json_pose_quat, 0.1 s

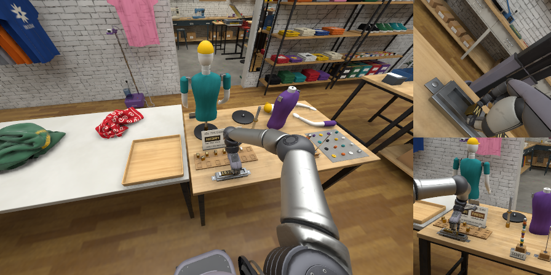R 443 -264 40, -1 -4 -100, -100 9 1, 8, tips 13 24 105, 13 52 106, 6 38 52, -9 37 47. Camera 129 -23 662, 67 -19 -72, -27 -96 0
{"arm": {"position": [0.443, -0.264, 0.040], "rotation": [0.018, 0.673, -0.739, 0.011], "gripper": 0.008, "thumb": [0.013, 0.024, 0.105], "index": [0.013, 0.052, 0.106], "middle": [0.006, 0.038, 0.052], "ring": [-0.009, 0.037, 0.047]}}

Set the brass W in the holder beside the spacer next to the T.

{"arm": {"position": [0.443, -0.264, 0.039], "gripper": 0.011, "thumb": [0.013, 0.022, 0.105], "index": [0.012, 0.055, 0.106], "middle": [0.006, 0.037, 0.053], "ring": [-0.009, 0.036, 0.047]}}
